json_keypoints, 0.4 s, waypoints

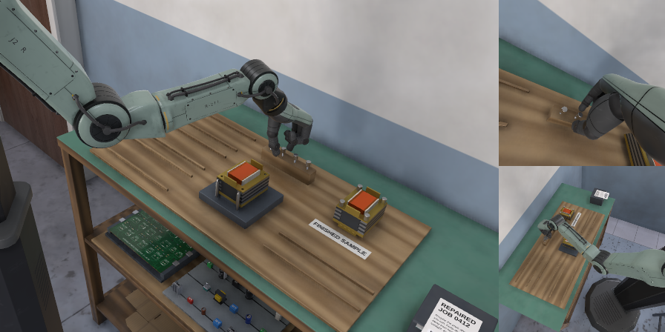R 338 -628 71, 0 0 -100, 43 -90 1, 13, tips 20 33 149, 20 78 150, 8 53 90, -13 48 79. Base. Camera -632 -324 744, 79 -18 -59, -16 -98 9
{"arm": {"points": [337.4, -627.4, 190.8, 330.6, -612.8, 70.7, 344.9, -642.9, 70.9], "thumb": [19.5, 33.2, 148.8], "index": [20.4, 78.4, 149.8], "middle": [8.0, 52.7, 89.9], "ring": [-13.4, 47.9, 79.4]}, "base": [0.0, 0.0, 0.000]}

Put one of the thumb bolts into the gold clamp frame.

{"arm": {"points": [337.4, -627.6, 190.7, 332.5, -617.0, 70.7, 343.0, -639.1, 70.8], "thumb": [19.5, 39.4, 148.8], "index": [21.4, 74.4, 149.8], "middle": [8.4, 52.7, 89.2], "ring": [-13.4, 47.9, 79.5]}}
